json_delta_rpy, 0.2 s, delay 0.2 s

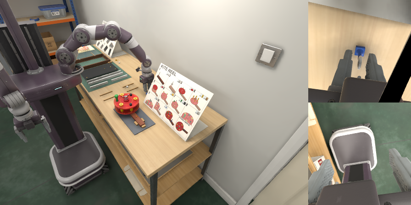R 334 -103 100, 0 0 -100, 0 -100 0, 94. L 278 604 46, 0 0 -100, 1 -100 0, 26. Base. Camera 1119 36 755, -62 46 -64, 60 80 0

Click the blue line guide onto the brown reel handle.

{"left": {"position": {"x": 0.2, "y": 0.4, "z": 0.0}, "grip": 0.00}}
